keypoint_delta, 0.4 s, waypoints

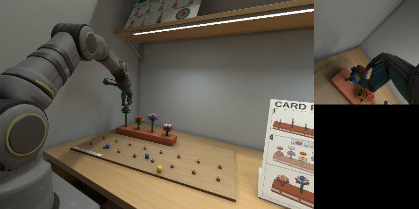R -152 157 847, 0 100 -2, 34 2 94, 5, tips 17 26 91, 15 49 92, 5 38 53. Base. Camera 314, 1 16 99, 100 -5 0

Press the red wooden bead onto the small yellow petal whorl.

R499512500502500503499500494t502525484i505478483m500500500 B500500500
